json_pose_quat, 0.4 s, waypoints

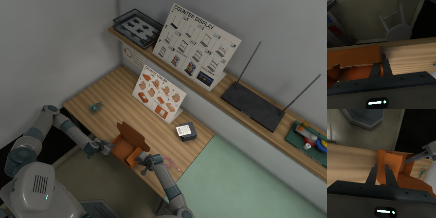R 545 -38 893, -3 50 -86, -5 86 51, 26. L 530 198 839, 62 3 -78, -5 100 -1, 9. Base. Camera 145 -397 2308, 49 30 -82, 64 -76 11
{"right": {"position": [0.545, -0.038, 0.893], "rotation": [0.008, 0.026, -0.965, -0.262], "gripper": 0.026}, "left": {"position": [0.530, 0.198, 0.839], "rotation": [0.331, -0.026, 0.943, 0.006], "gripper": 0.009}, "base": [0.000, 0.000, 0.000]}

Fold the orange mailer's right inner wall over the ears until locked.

{"right": {"position": [0.546, -0.030, 0.885], "rotation": [0.009, 0.024, -0.965, -0.261]}, "left": {"position": [0.530, 0.198, 0.828], "rotation": [0.321, -0.026, 0.947, 0.007], "gripper": 0.006}, "base": [0.000, 0.000, 0.001]}
